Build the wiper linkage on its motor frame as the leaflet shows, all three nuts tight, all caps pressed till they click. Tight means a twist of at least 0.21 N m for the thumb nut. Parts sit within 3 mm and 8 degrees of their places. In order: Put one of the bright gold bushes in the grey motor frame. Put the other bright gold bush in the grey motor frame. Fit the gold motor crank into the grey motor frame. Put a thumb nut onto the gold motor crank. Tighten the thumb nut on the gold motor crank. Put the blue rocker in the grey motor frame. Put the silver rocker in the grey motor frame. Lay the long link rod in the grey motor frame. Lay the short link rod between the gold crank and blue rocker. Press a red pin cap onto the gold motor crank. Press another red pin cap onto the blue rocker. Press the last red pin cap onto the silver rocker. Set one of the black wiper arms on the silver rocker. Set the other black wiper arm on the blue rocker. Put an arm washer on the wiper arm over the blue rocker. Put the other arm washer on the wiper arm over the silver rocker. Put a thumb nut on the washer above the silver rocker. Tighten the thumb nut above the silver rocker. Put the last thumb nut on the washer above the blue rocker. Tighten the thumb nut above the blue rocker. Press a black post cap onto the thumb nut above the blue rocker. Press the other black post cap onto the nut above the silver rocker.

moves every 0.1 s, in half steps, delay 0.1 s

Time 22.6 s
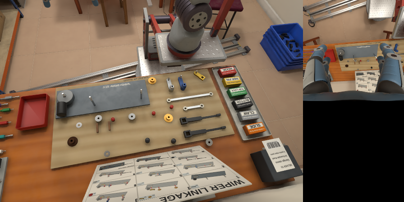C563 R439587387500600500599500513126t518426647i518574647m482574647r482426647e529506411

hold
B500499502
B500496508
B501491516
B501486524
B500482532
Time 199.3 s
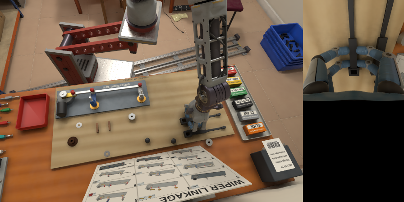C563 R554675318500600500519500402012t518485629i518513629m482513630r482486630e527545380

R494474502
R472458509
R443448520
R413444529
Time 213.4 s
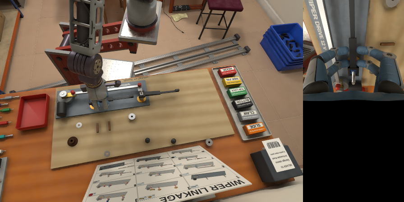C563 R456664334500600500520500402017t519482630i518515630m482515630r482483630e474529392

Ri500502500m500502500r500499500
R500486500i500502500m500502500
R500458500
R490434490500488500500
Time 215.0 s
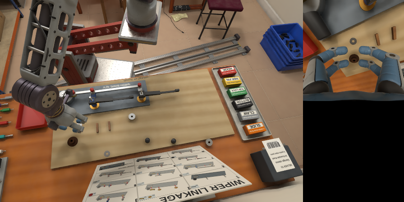C563 R431660305500600500598500481024t519480630i518520630m482520630r482480630e461547379

R500508500t500497500i500504500m500503500r500497500
R500516500t500495500i500505500m500505500r500495500
R500520500i500505500
R500524500
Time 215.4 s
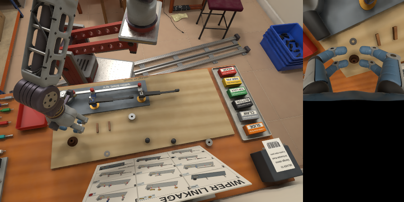C563 R431662305500600500598500481029t519478630i518522630m482522630r482478630e461547378

R500554500
R500580500
R500564500
R500524500
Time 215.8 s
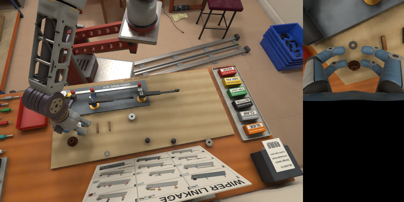C563 R431672305500600500598500481034t519475630i518525631m482525630r482475630e460552375

hold
Rm500501501r500499501
Rt500503501i500499501m500499501r500501501
Rt500506501i500496501m500496501r500504501
Rt500505500
Ri500495500m500495500r500505500
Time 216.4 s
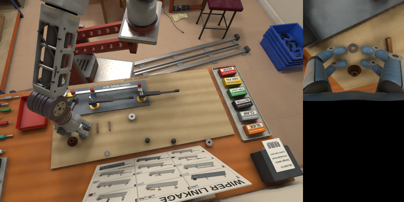C563 R431675305500600500598500481031t519478631i518524630m482524630r482476630e459554374

Rt500502500i500495500m500495500r500505500
Ri500495500m500495500r500505500
Rt500502500i500495500m500495500r500505500
Rt500503500i500495500m500495500r500505500
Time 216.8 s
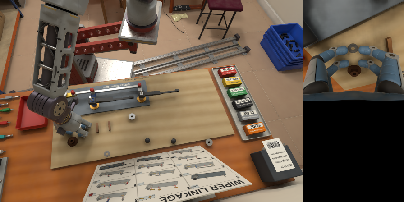C563 R431675305500600500598500481021t519481630i518518630m482518630r482482630e459554374

Ri500495500m500495500r500505500
Rt500500501i500498500m500496500r500504500
Rt500498500i500501500m500495500r500505500
Rm500495500r500505500
